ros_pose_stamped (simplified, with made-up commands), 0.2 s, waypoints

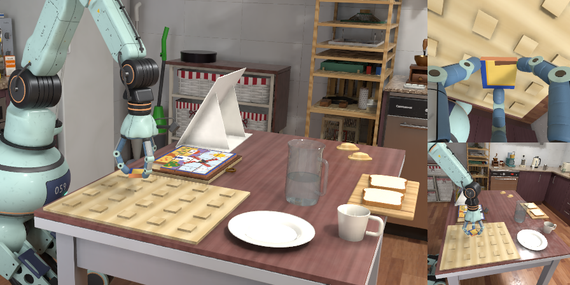R 366 -180 86, 0 0 -100, -22 -97 0, 52, tips 0 -35 146, 30 18 146, -28 16 146. Base. Camera 852 -1445 527, -22 94 -26, 97 23 4
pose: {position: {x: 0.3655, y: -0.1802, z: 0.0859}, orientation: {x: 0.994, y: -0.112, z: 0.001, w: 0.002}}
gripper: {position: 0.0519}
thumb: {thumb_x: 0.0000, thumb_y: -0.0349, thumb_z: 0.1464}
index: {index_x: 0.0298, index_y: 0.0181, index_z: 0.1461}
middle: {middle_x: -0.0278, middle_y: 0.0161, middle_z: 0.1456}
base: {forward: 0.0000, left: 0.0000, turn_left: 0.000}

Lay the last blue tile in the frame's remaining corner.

pose: {position: {x: 0.3551, y: -0.1211, z: 0.0887}, orientation: {x: 1.000, y: 0.018, z: 0.010, w: -0.005}}
gripper: {position: 0.0371}
thumb: {thumb_x: 0.0000, thumb_y: -0.0293, thumb_z: 0.1451}
index: {index_x: 0.0238, index_y: 0.0111, index_z: 0.1441}
middle: {middle_x: -0.0245, middle_y: 0.0143, middle_z: 0.1451}
base: {forward: 0.0000, left: -0.0001, turn_left: 0.000}
